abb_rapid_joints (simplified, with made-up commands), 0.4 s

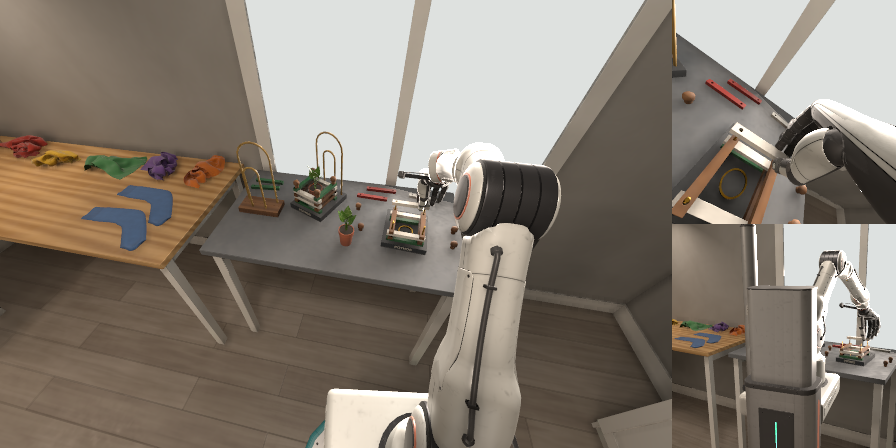R joints 11 37 84 -13 24 1, 809 -130 136, 3 -4 -100, 98 -21 3, 12, tips 21 50 176, 30 84 178, 6 84 178, -18 78 173, -40 81 155. Torso joints 502. Base. Camera 24 159 792, 71 3 -70, 4 -100 0
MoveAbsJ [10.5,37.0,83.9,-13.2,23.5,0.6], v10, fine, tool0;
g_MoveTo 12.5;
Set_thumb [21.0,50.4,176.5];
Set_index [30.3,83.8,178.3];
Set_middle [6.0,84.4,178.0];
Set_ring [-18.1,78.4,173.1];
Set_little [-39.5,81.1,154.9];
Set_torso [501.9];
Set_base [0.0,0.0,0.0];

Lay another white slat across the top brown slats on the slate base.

MoveAbsJ [10.9,38.3,84.5,-9.9,20.9,-0.7], v40, fine, tool0;
g_MoveTo 0.0;
Set_thumb [22.1,69.6,170.4];
Set_index [29.3,70.1,173.4];
Set_middle [6.2,76.6,174.9];
Set_ring [-18.1,78.3,173.3];
Set_little [-39.4,81.9,154.9];
